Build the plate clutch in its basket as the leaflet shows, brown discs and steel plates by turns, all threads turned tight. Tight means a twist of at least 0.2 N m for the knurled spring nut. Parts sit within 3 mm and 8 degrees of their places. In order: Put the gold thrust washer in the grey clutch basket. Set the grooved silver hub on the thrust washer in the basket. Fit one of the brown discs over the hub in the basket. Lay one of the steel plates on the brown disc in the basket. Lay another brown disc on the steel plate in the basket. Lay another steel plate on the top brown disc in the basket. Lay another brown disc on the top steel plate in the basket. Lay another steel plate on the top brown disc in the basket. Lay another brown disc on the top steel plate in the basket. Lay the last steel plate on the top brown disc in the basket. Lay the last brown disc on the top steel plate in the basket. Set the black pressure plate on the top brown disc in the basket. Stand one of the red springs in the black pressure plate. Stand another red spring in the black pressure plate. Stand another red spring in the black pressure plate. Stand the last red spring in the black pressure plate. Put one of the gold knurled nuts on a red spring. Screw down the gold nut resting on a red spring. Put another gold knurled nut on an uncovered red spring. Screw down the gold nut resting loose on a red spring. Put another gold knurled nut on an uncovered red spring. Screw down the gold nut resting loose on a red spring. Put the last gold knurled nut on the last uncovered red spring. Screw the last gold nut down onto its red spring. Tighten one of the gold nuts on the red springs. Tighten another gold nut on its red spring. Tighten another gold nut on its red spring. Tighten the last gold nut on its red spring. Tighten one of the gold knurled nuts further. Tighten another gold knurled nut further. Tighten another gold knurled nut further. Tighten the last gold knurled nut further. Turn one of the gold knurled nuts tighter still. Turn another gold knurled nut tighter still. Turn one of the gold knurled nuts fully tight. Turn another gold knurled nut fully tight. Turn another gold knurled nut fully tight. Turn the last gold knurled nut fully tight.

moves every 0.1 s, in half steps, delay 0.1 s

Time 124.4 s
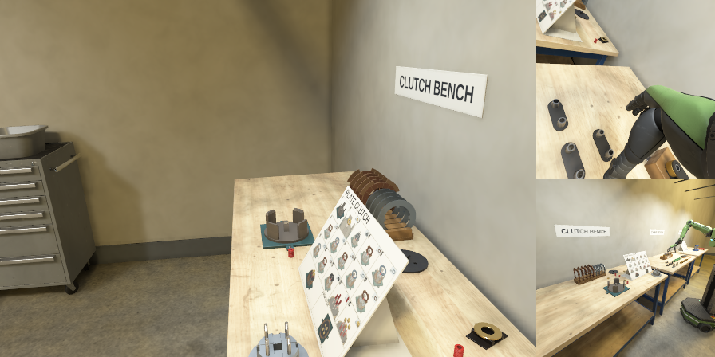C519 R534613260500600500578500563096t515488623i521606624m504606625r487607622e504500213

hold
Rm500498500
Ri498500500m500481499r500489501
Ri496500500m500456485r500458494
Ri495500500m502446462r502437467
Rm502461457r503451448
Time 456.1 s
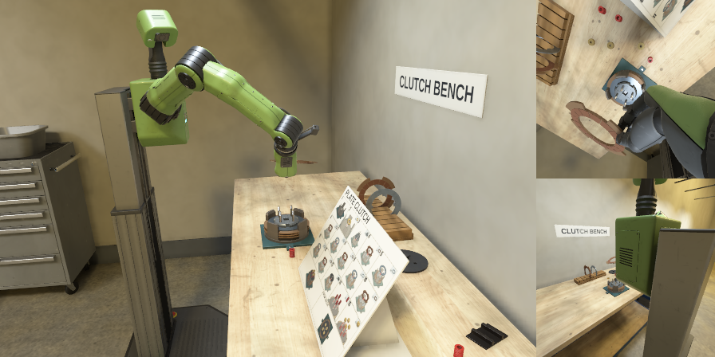C519 R511588546492515599501599485000t517539624i524553625m505551625r490543556e454512509

R499506502e500506500
R499516502t499522490e500516500
R499528502e500530500
R500540500e500540500
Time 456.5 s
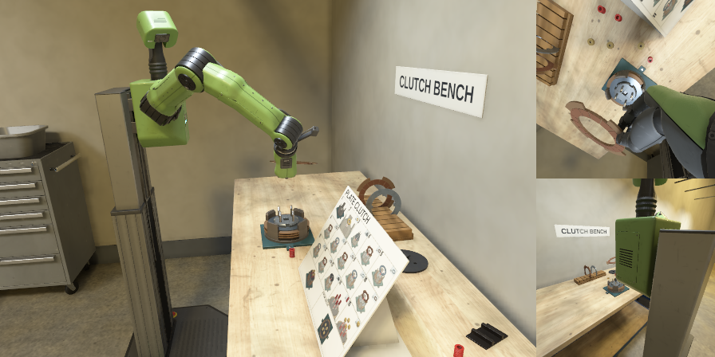C519 R511589546492515599501599485000t516539624i524553625m505551625r490543556e454513509

R500550500e502546501
R500558500e503550500
R500552500e502548501
R500548500e500546500
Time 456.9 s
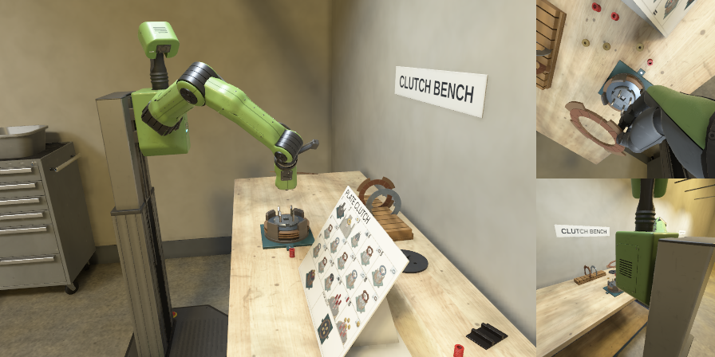C519 R511600546492516598501599484000t516539624i524553625m505551625r490543556e454523509

R502544501e500544500
R502546501e500546500
R502546501e500546500
R500546500t498522491m501495498e500546500
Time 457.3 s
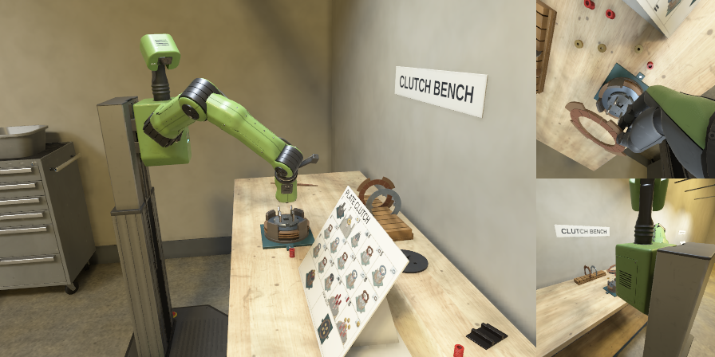C519 R511610546492516598501599484000t516539624i524553625m505551625r490543556e454533509

R500548500e500546500
R500546500e500546500
R502546501e500546500
R502546501e500546500
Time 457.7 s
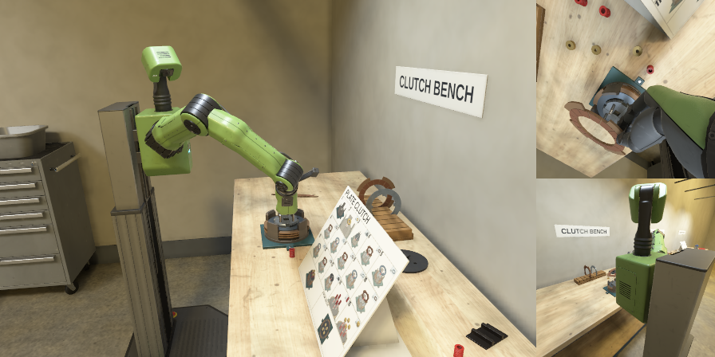C519 R511620546492516598501599484000t516539624i524553625m507551625r490543556e454543509

R499546502e500546500
R499540502e500544500
R500528500e497536500
R500514500e499520502
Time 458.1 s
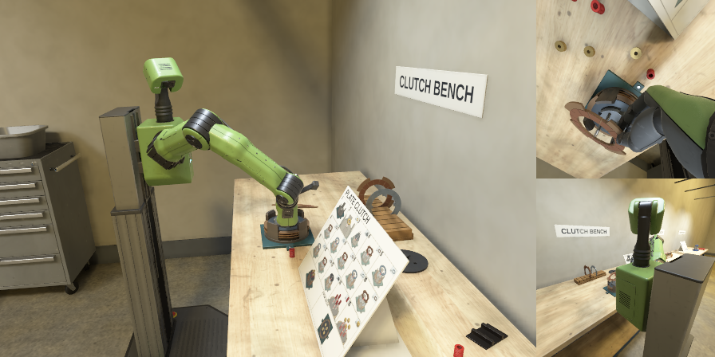C519 R510629546492515599501599485000t516539624i524553625m507551625r490543556e454553509

hold
hold
R499500502
R500496500
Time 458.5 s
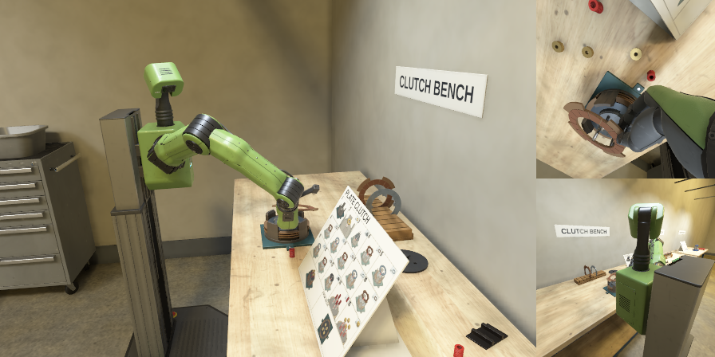C519 R511631546492515599501599485000t516539624i524553625m507551625r490543556e453555509

R500486500e500486500
R500474500e502474501
R499464502e500462500
R497456500e500458500
